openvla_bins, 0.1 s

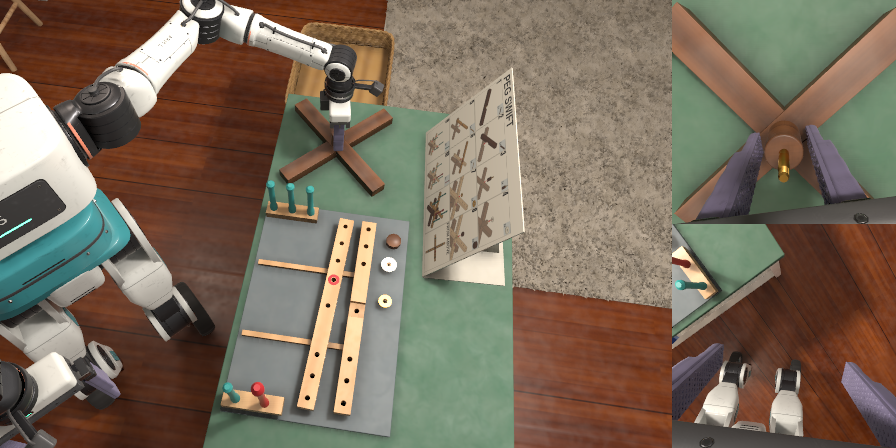R -391 286 795, -2 47 88, -78 55 -31, 128. L 5 -222 1394, -2 47 88, 2 88 -47, 47. Base. Camera 1172, 2 -47 -88

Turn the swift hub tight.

128 128 128 128 128 128 255 128 128 128 129 113 100 94 128 128 128
